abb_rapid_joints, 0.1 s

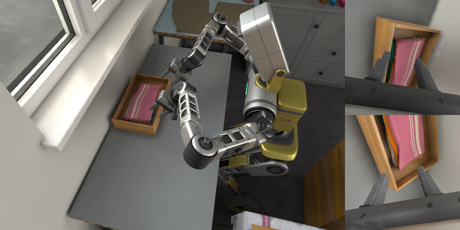R joints 109 27 -96 112 -113 81 -5, 492 -47 124, 63 4 -77, 77 4 64, 56. L joints 120 47 -109 124 -110 75 -7, 480 169 124, 63 4 -77, 77 5 64, 48. Torso joints 239. Base. Camera 222 780 931, 18 -59 -78, -96 -28 0
T_ROB_R: MoveAbsJ [108.9,27.0,-96.2,112.3,-112.9,80.7,-4.7], vmax, fine, tool0;
T_ROB_R: g_MoveTo 55.7;
T_ROB_L: MoveAbsJ [120.3,46.9,-108.9,123.5,-110.5,75.0,-6.6], vmax, fine, tool0;
T_ROB_L: g_MoveTo 47.9;
Set_torso [239.1];
Set_base [0.0,0.0,0.0];

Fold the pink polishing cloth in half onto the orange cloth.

T_ROB_R: MoveAbsJ [112.6,28.5,-94.0,113.9,-105.3,83.3,-6.2], vmax, fine, tool0;
T_ROB_R: g_MoveTo 95.7;
T_ROB_L: MoveAbsJ [123.8,49.0,-106.2,124.5,-102.4,78.2,-9.8], vmax, fine, tool0;
T_ROB_L: g_MoveTo 87.9;
